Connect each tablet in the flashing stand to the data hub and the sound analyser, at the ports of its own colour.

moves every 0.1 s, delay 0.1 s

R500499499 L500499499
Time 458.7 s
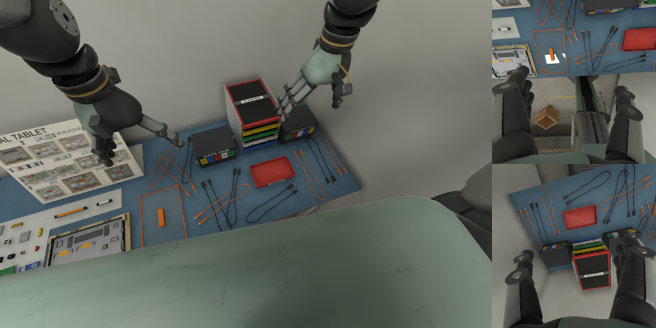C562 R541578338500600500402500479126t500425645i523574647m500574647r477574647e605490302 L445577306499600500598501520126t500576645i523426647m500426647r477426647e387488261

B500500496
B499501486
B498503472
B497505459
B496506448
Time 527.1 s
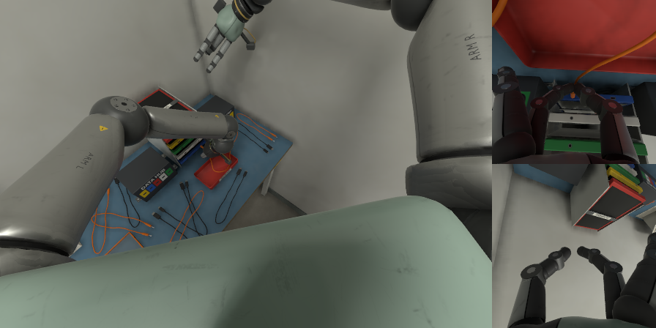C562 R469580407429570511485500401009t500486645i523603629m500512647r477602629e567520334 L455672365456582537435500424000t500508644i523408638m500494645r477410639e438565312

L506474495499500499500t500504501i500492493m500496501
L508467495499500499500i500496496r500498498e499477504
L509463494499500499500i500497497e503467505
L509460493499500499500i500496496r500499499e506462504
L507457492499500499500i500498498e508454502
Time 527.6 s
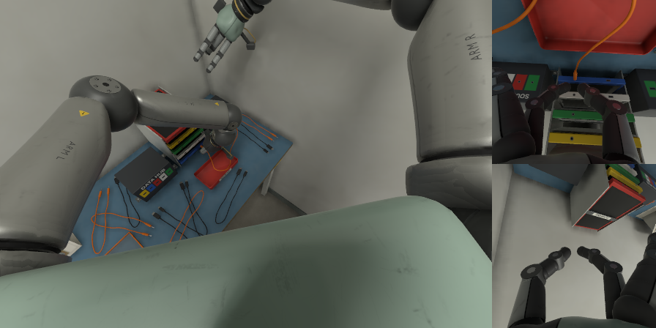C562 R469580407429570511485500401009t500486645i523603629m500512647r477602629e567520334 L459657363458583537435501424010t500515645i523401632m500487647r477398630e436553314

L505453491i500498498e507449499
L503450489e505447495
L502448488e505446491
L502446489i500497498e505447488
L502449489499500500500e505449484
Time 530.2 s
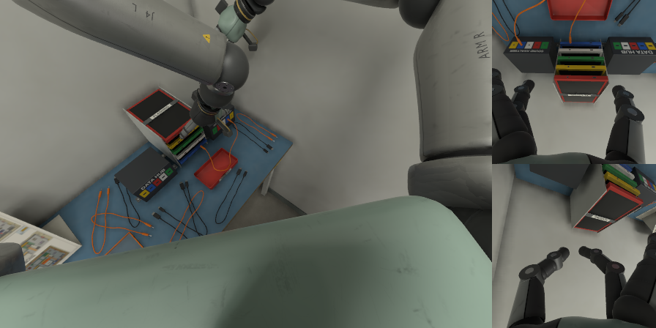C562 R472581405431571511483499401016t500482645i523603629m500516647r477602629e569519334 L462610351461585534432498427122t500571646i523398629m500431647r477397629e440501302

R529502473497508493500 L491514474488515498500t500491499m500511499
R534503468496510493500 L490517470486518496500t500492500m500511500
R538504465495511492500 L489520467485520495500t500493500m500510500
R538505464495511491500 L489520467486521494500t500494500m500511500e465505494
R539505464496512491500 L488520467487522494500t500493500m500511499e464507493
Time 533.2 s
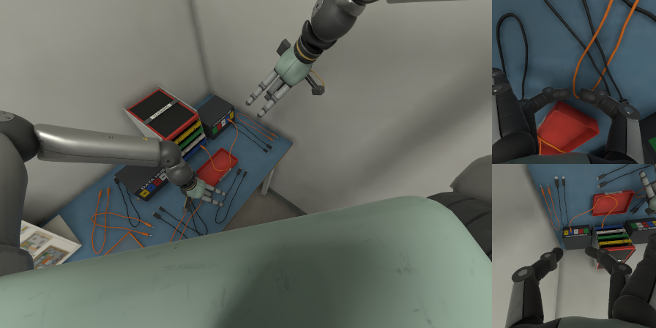C562 R522587364469592526436500423033t500474645i523603629m500525647r477602629e609506311 L453677310505600499401505515011t500516629i523400631m500487630r477399631e392559296

Lr500498498
Li500497497r500499499
L500500498
L500502498501501500500
L500503498500502500500
L500504497500502500500
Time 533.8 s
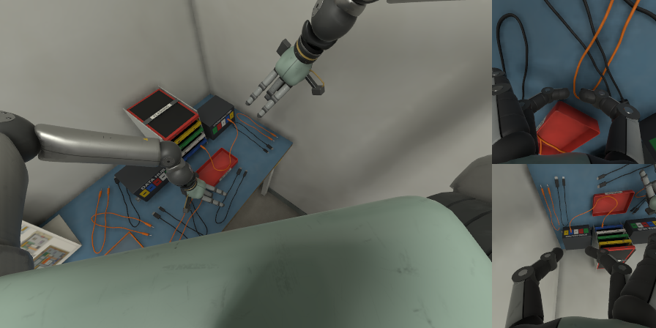C562 R522587364469592526436500423033t500474645i523603629m500525647r477602629e609506311 L453678310505600499401505516012t500516629i523400631m500486630r477397629e393560296

L500504497500502500500
L500505497500502500500
L500505497500502500500
L500504497500502500500
L500504498500502500500
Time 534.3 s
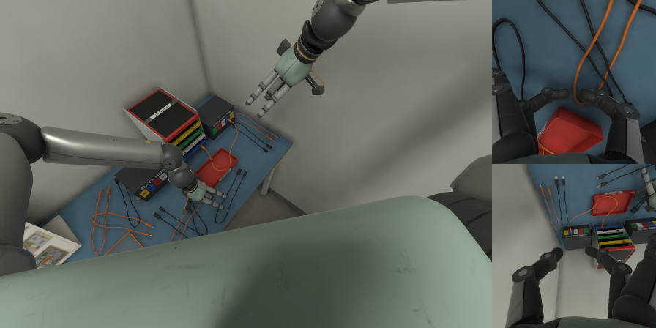C562 R522587364469592526436500424033t500474645i523603629m500525647r477602629e609506311 L454681309505600499402505519012t500516629i523400631m500486630r477397629e393562297

L500504498
L500504498
L500504499
L500504500e499508497
L499504499e497510495
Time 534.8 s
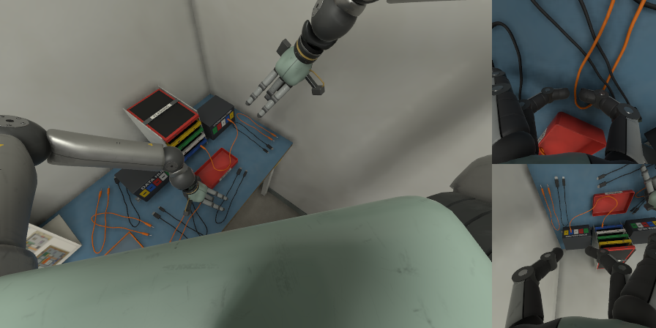C562 R522587364469592526436500423033t500474645i523603629m500525647r477602629e609506311 L454683309505600499402505521012t500516629i523400631m500486630r477397629e394563297

L499504498e497509495
L500503499
L500504499
L500499499
hold
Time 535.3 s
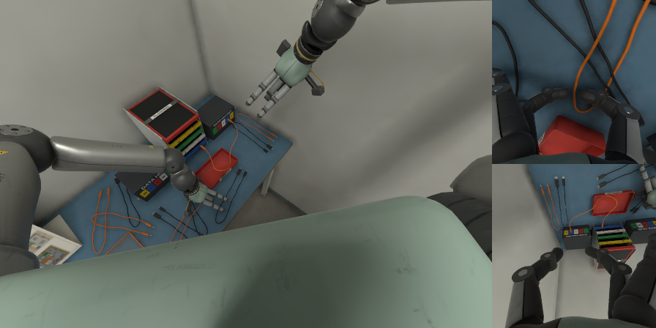C562 R522588364469592526436500424033t500474645i523603629m500525647r477602629e609506312 L454685309505600499402505521011t500515628i523400631m500486630r477397629e393567295

hold
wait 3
Lt500498500i500498498m500501500
Lt500495500m500505500
hold
Lt500495500m500505500
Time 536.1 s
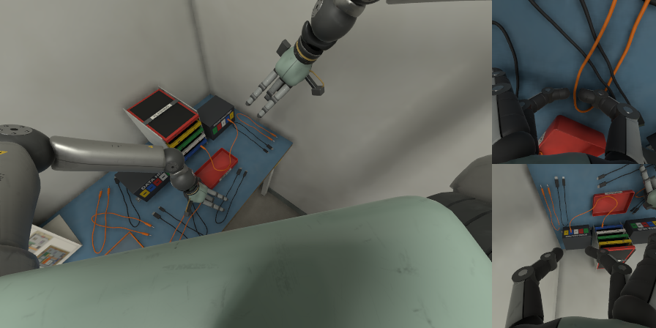C562 R522588364469592526436500423033t500474645i523603629m500525647r477602629e609506311 L454685309505600499402505521009t500514629i523400632m500487630r477397629e393567295

Lt500496500m500505500
Lt500496500m500505500
L500500499t500496500m500505500
Lt500496500m500505500
Lt500495499m500506499
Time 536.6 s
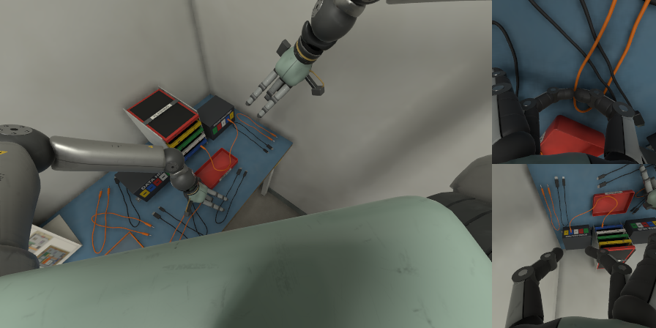C562 R522588364469592526436500423033t500474645i523603629m500525647r477602629e609506311 L454685309505600499402505521000t500509629i523400632m500493631r477397629e393567295

Lt500498498m500504497r500501501
Lt500496497i500499499m500507495r500504504
Lt500494495i500503503m500511493r500506505
Li500506505r500506505
L500500499i500507505m500510494r500506505
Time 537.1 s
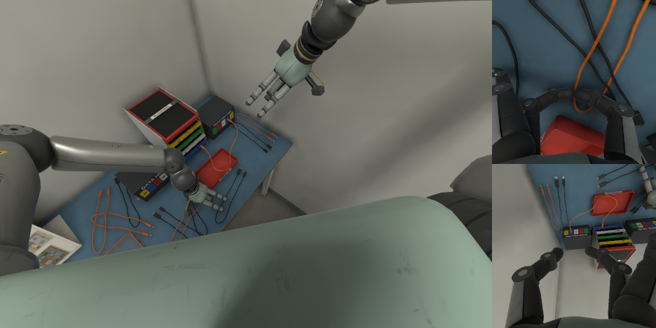C562 R522588364469592526436500424033t500474645i523603629m500525647r477602629e609506311 L454685309505600499402505521000t500509629i523402633m500494631r477400632e393567295

Li500506505r500506505
L500499499i500505503r500506505
L499494499i500506504r500507505
L499490500
L500488501i500506504
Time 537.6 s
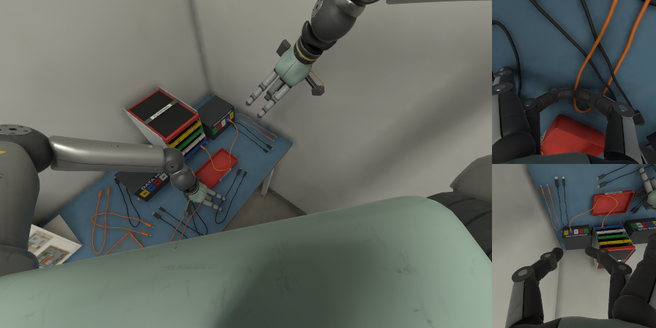C562 R522588364469592526436500423033t500474645i523603629m500525647r477602629e609506311 L454684309505600499402506521000t500509629i523410639m500494631r477407637e393566295

L501486502i500504502r500503502
L502482507i500502501
L503477512i500501500
L505473515i500502501
L505472515i500503501
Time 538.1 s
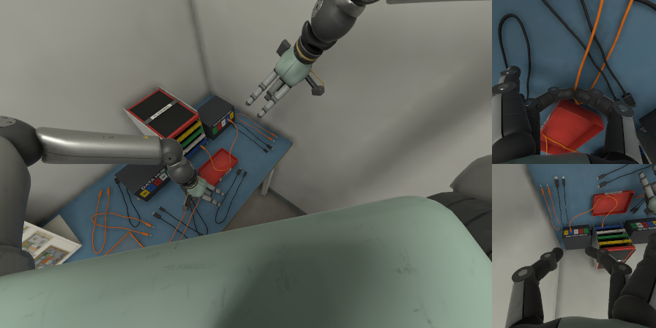C562 R522588364469592526436500423033t500474645i523603629m500525647r477602629e609506311 L454675312505600499402505521000t500509629i523416642m500494631r477412641e392561296

L504470514501501500500i500503502e503478506
L503469512501502500500i500503501
L503467510500503499500i500503501
L503463509501503499500i500501500
L501460506502505499500i500502501
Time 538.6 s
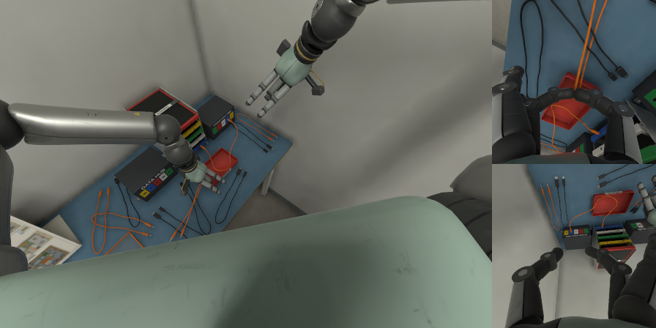C562 R522588364469592526436500423033t500474645i523603629m500525647r477602629e609506311 L456658320506600499403506524000t500509629i523420644m500494631r477413641e392550298

L500457503502506499500
L500455501502507499500e494470494
L501455501502508499500
L501455501502507499500
L501456500502507499500
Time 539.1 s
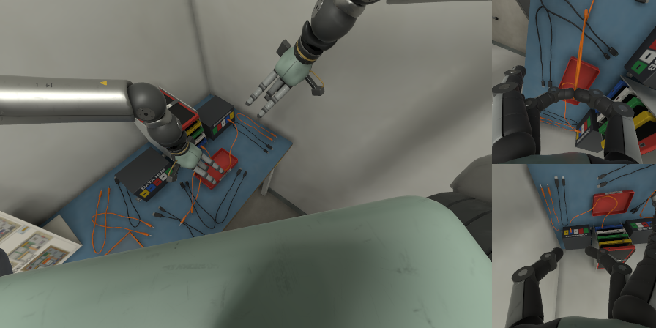C562 R522588364469592526436500424033t500474645i523603629m500525647r477602629e609506311 L457635323508600503407506535000t500509629i523422645m500494631r477413641e389535295

L500454501503508499500
L500455501503507499500e496474489
L500455500502507499500e498470488
L500454501502507499500e500464485
L501455501503507499500e502468485
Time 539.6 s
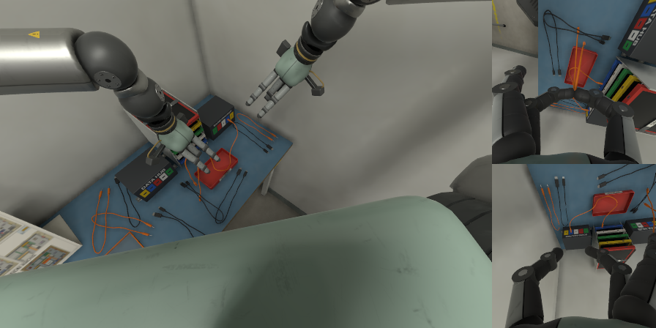C562 R522588364469592526436500423033t500474645i523603629m500525647r477602629e609506311 L457611324510599507413506548000t500509629i523422645m500494631r477413641e386520288

L501454501503507499500e500474485
L500456500502508500500e500477486
L500455501502508500500e503472484
L500455501503507499500e504471481
L500456500503507499500e503476482
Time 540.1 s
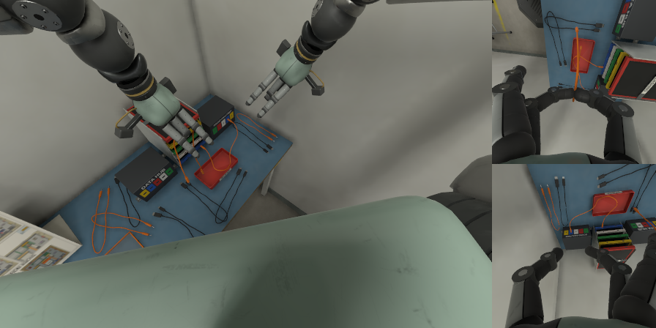C562 R522588364469592526436500423033t500474645i523603629m500525647r477602629e609506311 L458586325512599510420504560000t500509629i523422645m500494631r477413641e386504279

L500455500503507500500e504478483
L500456500503507500500e508475481
L501461500502506500500e508477483
L501467500502505500500
L500475500502504500500
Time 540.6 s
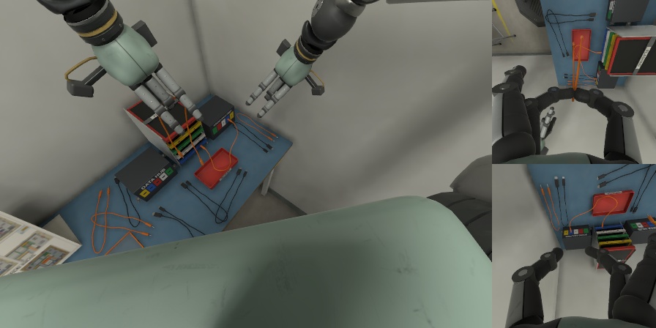C562 R522588364469592526436500423033t500474645i523603629m500525647r477602629e609506312 L458562326515598513429501570000t500509629i523422645m500494631r477413641e389490268

L499484500501503500500e504491493
Le504493495
L500498499
hold
hold
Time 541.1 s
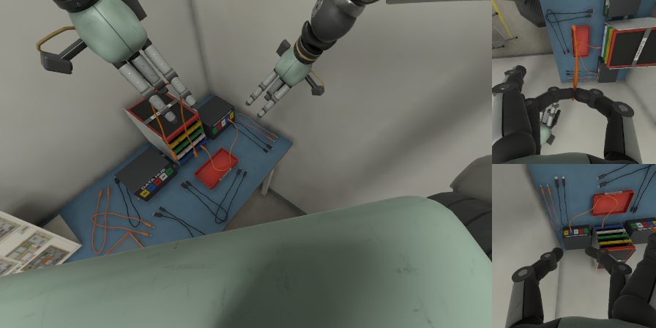C562 R522588364469592526436500424033t500474645i523603629m500525647r477602629e609506312 L458555326515598514432500573000t500509629i523422645m500494631r477413641e391486264

hold
hold
L499500497
hold
hold
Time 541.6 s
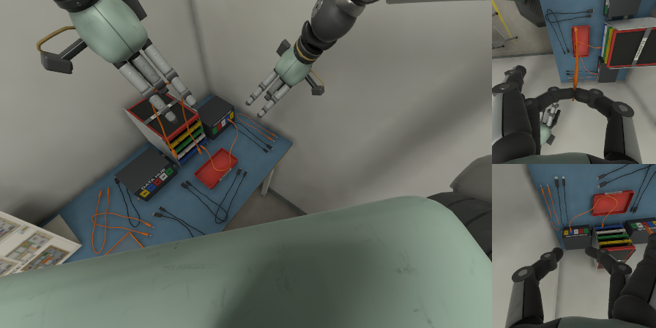C562 R522588364469592526436500423033t500474645i523603629m500525647r477602629e609506311 L458555326515598514432500573000t500509629i523422645m500494631r477413641e391486264

hold
hold
hold
hold
hold
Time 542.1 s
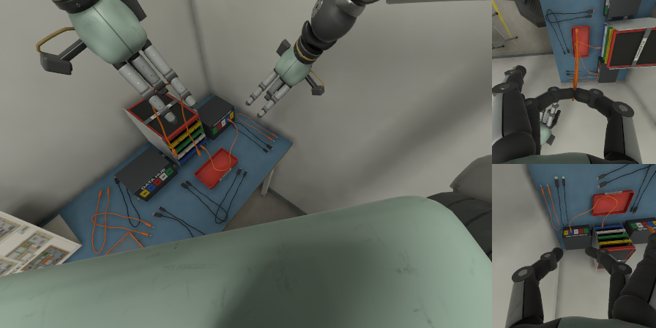C562 R522588364469592526436500423033t500474645i523603629m500525647r477602629e609506311 L458555326515598514432500573000t500509629i523422645m500494631r477413641e390486264

hold
hold
hold
hold
hold
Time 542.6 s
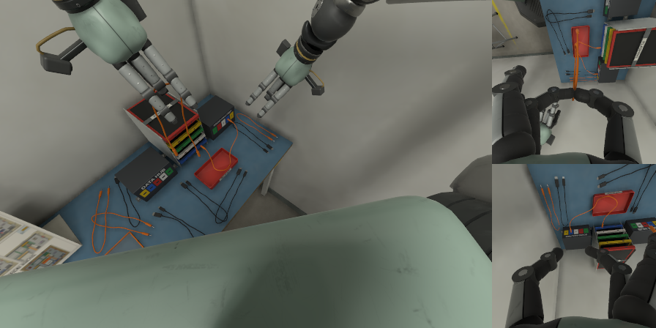C562 R522588364469592526436500424033t500474645i523603629m500525647r477602629e609506311 L458555326515598514432500573000t500509629i523422645m500494631r477413641e390486264

hold
hold
hold
hold
hold
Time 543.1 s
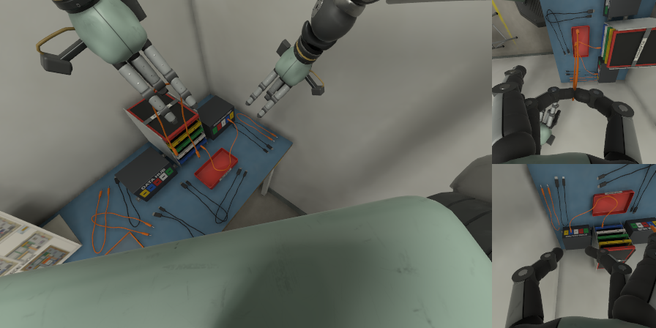C562 R522588364469592526436500423033t500474645i523603629m500525647r477602629e609506311 L458555326515598514432500573000t500509629i523422645m500494631r477413641e390486264

hold
hold
hold
hold
hold
hold
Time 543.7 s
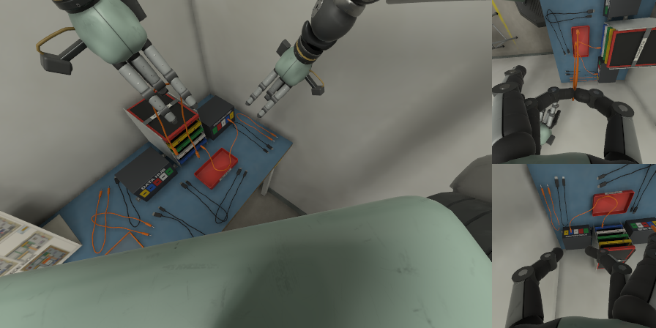C562 R522588364469592526436500423033t500474645i523603629m500525647r477602629e609506311 L458555326515598514432500573000t500509629i523422645m500494631r477413641e390486264

hold
hold
hold
hold
hold
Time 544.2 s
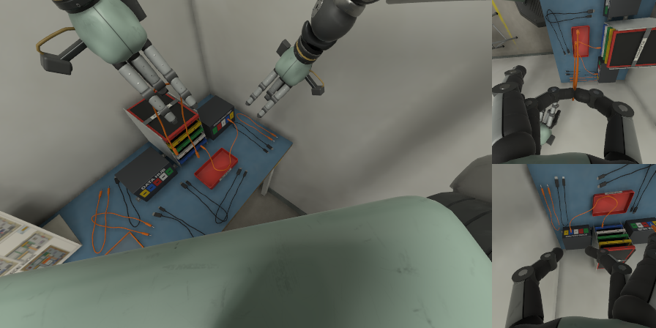C562 R522588364469592526436500423033t500474645i523603629m500525647r477602629e609506311 L458555326515598514432500573000t500509629i523422645m500494631r477413641e390486264

hold
hold
hold
hold
hold
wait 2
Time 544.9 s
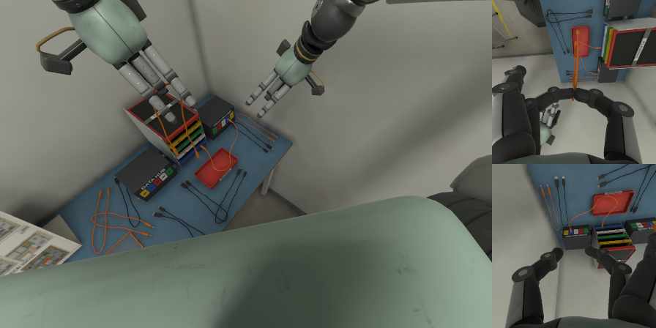C562 R522588364469592526436500423033t500474645i523603629m500525647r477602629e609506311 L458555326515598514432500573000t500509629i523422645m500494631r477413641e390486264

hold
hold
hold
hold
hold
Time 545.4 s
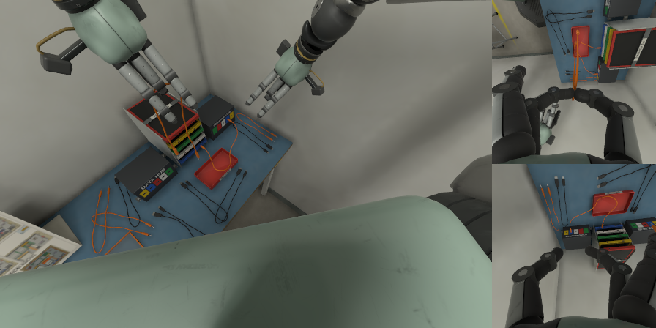C562 R522588364469592526436500423033t500474645i523603629m500525647r477602629e609506311 L458555326515598514432500573000t500509629i523422645m500494631r477413641e390486264

hold
hold
hold
hold
hold
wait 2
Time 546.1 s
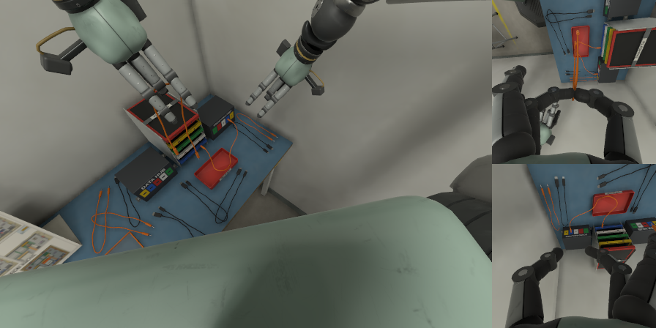C562 R522588364469592526436500423033t500474645i523603629m500525647r477602629e609506311 L458555326515598514432500573000t500509629i523422645m500494631r477413641e390486264

hold
hold
hold
hold
hold
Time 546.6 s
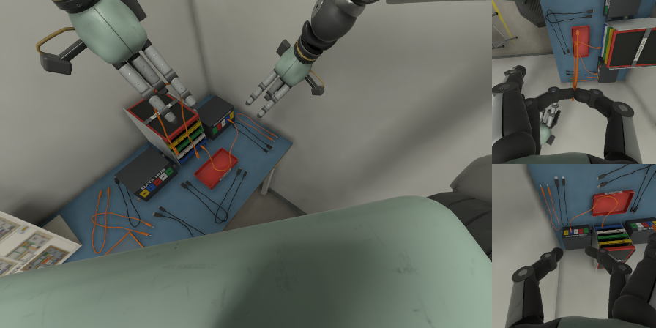C562 R522588364469592526436500423033t500474645i523603629m500525647r477602629e609506311 L458555326515598514432500573000t500509629i523422645m500494631r477413641e390486264

hold
hold
hold
hold
hold
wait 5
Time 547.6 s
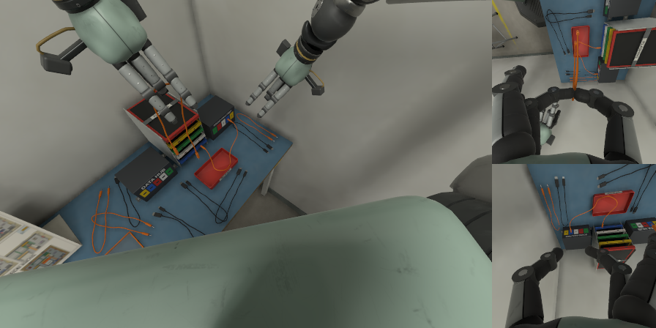C562 R522588364469592526436500423033t500474645i523603629m500525647r477602629e609506311 L458555326515598514432500573000t500509629i523422645m500494631r477413641e390486264

hold
hold
hold
hold
hold
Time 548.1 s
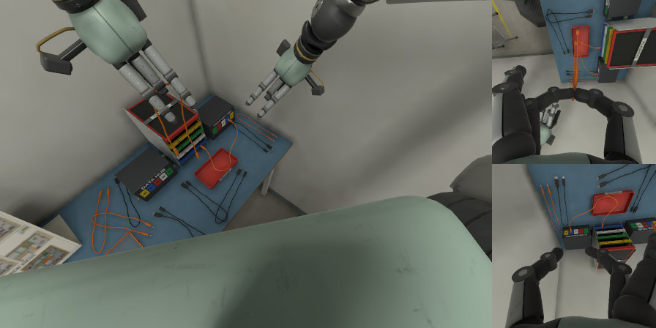C562 R522588364469592526436500423033t500474645i523603629m500525647r477602629e609506311 L458555326515598514432500573000t500509629i523422645m500494631r477413641e390486264

hold
hold
hold
hold
hold
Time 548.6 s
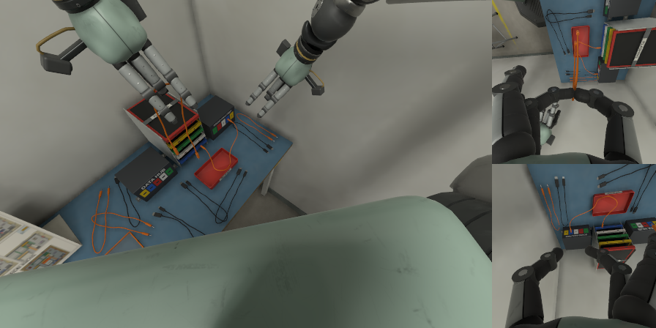C562 R522588364469592526436500423033t500474645i523603629m500525647r477602629e609506311 L458555326515598514432500573000t500509629i523422645m500494631r477413641e390486264

hold
hold
hold
hold
hold
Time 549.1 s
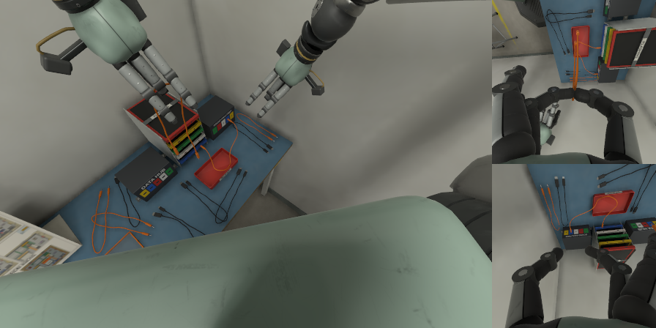C562 R522588364469592526436500423033t500474645i523603629m500525647r477602629e609506311 L458555326515598514432500573000t500509629i523422645m500494631r477413641e390486264

hold
hold
hold
hold
hold
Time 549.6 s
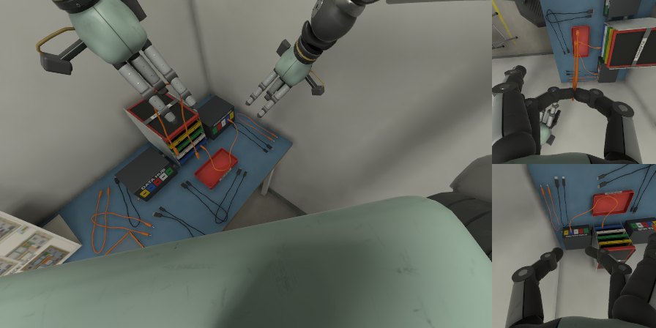C562 R522588364469592526436500423033t500474645i523603629m500525647r477602629e609506311 L458555326515598514432500573000t500509629i523422645m500494631r477413641e390486264

hold
hold
hold
hold
hold
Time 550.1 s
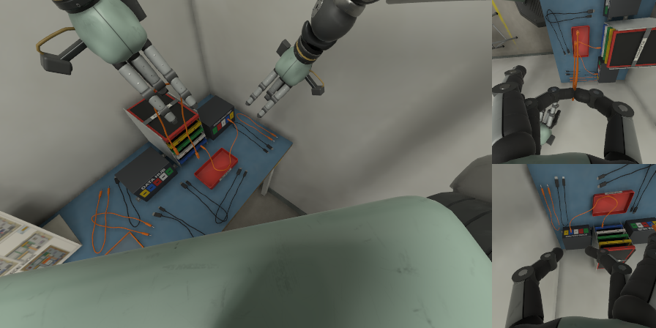C562 R522588364469592526436500423033t500474645i523603629m500525647r477602629e609506311 L458555326515598514432500573000t500509629i523422645m500494631r477413641e390486264

hold
hold
hold
hold
hold
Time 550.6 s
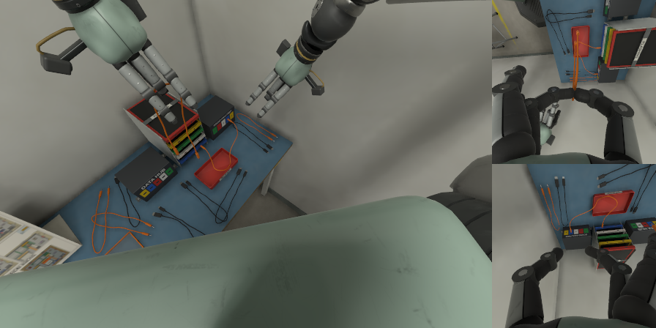C562 R522588364469592526436500423033t500474645i523603629m500525647r477602629e609506311 L458555326515598514432500573000t500509629i523422645m500494631r477413641e390486264

hold
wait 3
L508499498
L517499498
L526500499
R501500498499501501500 L534501499
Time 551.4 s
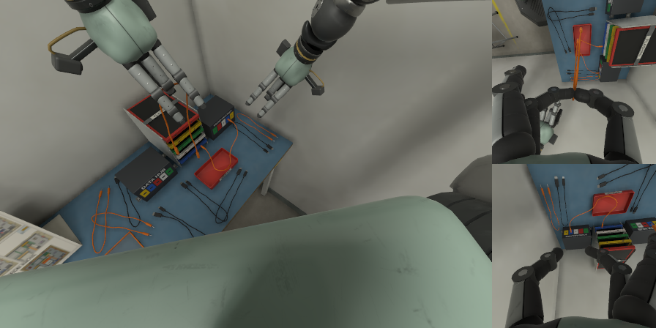C562 R522588364469592526436500424033t500474645i523603629m500525647r477602629e610506312 L463555326515598514432500573000t500509629i523422645m500494631r477413641e393486266

R500504496497505503500 L539503499
R499508493494509505500 L540507499e526496519
R498515489490515509500 L535515498e522500519
R497522485486521513500 L527521498e516505519
R496527482482526516500 L515526498e508509517
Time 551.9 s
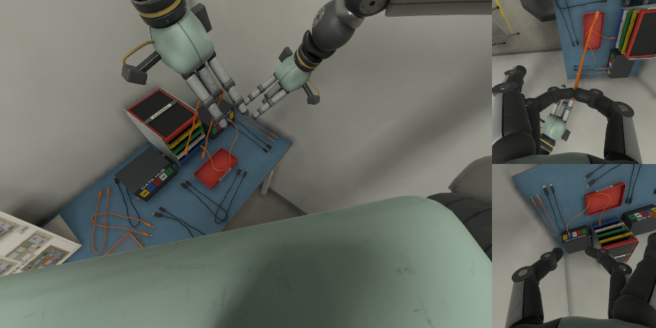C562 R521593361464591521424484438033t500474645i523603629m500525647r477602629e611510312 L482560326515598514432500573000t500509629i523422645m500494631r477413641e405484276

R495529480479529517500 L506528498e502512515
R495531479476530517500 L501530498e499513514
R495531479475529516500 L499530499e499513513
R496531479473529514500 L499529499
R496530479472528513500 L499529498
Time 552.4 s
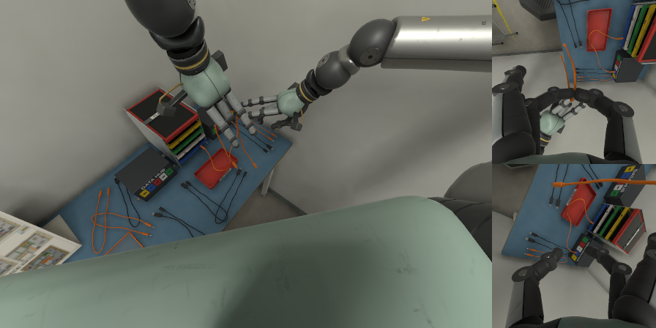C562 R519610350445583507416445501033t500474645i523603629m500525647r477602629e621526310 L485577327515598514432500573000t500509629i523422645m500494631r477413641e407489284

R496530479471526512500 L499529498
R495531479470525510500e505521499 L499530499
R495531480469524509500 L499529499
R495531480467523508500 L499529498
R495532479466522507500 L499530498e502515512
